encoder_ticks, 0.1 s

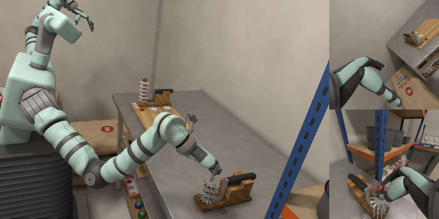R joints 47 52 36 89 53 -109 98, 596 -608 149, 61 15 -78, 24 -97 0, 9, tips 13 24 105, 13 54 106, 6 37 56. L joints -61 95 133 100 158 -133 67, 330 453 374, 0 0 -100, -100 0 0, 81, tips 13 10 103, 18 -89 104, 3 -89 105. Torso joints 117. Base. Camera 175 -1086 619, 39 82 -43, 92 -38 11
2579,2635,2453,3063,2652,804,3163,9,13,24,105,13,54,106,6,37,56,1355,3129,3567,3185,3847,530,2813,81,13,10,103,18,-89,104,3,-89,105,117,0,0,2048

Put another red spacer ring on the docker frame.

2553,2620,2454,3069,2636,836,3153,0,14,28,104,13,49,104,6,37,57,1355,3129,3567,3185,3848,530,2813,81,13,10,103,18,-89,104,3,-89,105,117,0,0,2048
